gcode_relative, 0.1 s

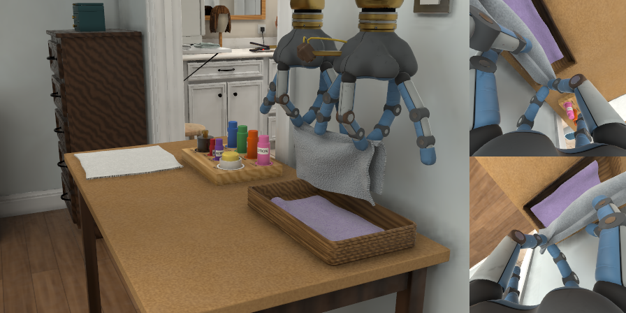R 721 -291 195, -1 0 -100, 98 18 -1, 6, tips 0 -16 176, 116 0 177, 2 10 173, -116 0 177. L 719 -86 193, -1 0 -100, -98 -18 1, 2, tips 0 13 175, 116 0 177, 1 -8 173, -127 0 173. Base. Camera 162 -975 408, 40 88 -27, 91 -41 0

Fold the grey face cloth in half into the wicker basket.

T1 G91 G1 X10.4 Y-0.2 Z-1.8 A0.0 B0.0 C0.0 S0.0
T2 G91 G1 X10.6 Y-0.1 Z-1.7 A0.0 B0.0 C0.0 S0.0
